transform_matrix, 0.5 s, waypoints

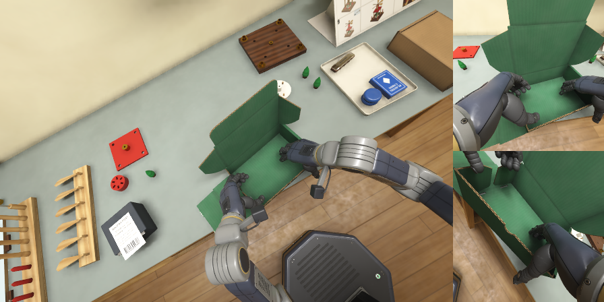R 484 -124 824, -11 -5 -99, 96 27 -12, 96, tips 15 -12 123, 21 106 124, 4 106 125, -13 107 122, -28 104 102. L 516 41 899, -5 -60 -80, -100 2 4, 59, tips 15 -10 125, 21 -84 126, 4 -84 125, -13 -84 122, -28 -86 109. Base. Camera 413 84 1484, 38 -9 -92, -62 -77 -18
right matrix: -0.270 0.956 -0.114 0.484 0.963 0.265 -0.055 -0.124 -0.022 -0.124 -0.992 0.824; gripper: 0.096; thumb: 0.015 -0.012 0.123; index: 0.021 0.106 0.124; middle: 0.004 0.106 0.125; ring: -0.013 0.107 0.122; little: -0.028 0.104 0.102
left matrix: 0.006 -0.999 -0.046 0.516 -0.798 0.023 -0.602 0.041 0.602 0.040 -0.797 0.899; gripper: 0.059; thumb: 0.015 -0.010 0.125; index: 0.021 -0.084 0.126; middle: 0.004 -0.084 0.125; ring: -0.013 -0.084 0.122; little: -0.028 -0.086 0.109
base: 0.000 0.000 0.000

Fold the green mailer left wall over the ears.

right matrix: -0.272 0.939 -0.211 0.478 0.962 0.262 -0.072 -0.125 -0.012 -0.222 -0.975 0.806; gripper: 0.088; thumb: 0.015 -0.013 0.123; middle: 0.004 0.098 0.129; little: -0.028 0.104 0.103
left matrix: 0.008 -0.948 0.317 0.490 -0.802 -0.196 -0.564 0.122 0.597 -0.250 -0.763 0.879; gripper: 0.096; thumb: 0.015 0.012 0.123; index: 0.021 -0.105 0.124; middle: 0.004 -0.106 0.125; ring: -0.013 -0.106 0.122; little: -0.028 -0.104 0.102
